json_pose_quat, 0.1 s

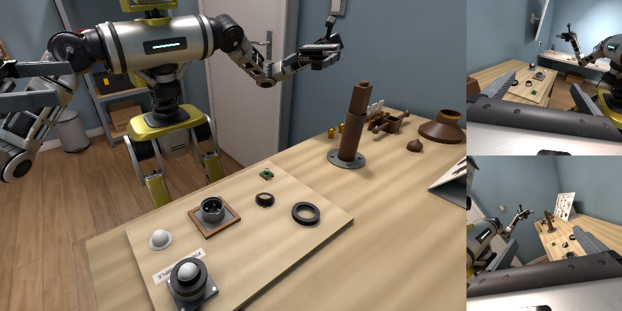R 361 -247 1151, 18 98 -7, 98 -19 -12, 110. L 292 339 1074, 35 -93 -7, -94 -35 -8, 110. Base. Camera 813 -201 1244, -73 40 -55, 51 86 -5
{"right": {"position": [0.361, -0.247, 1.151], "rotation": [0.466, -0.588, -0.435, -0.498], "gripper": 0.110}, "left": {"position": [0.292, 0.339, 1.074], "rotation": [0.366, 0.584, -0.440, 0.576], "gripper": 0.110}, "base": [0.000, 0.000, 0.000]}

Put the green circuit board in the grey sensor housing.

{"left": {"position": [0.294, 0.336, 1.068], "rotation": [0.369, 0.593, -0.437, 0.566]}}
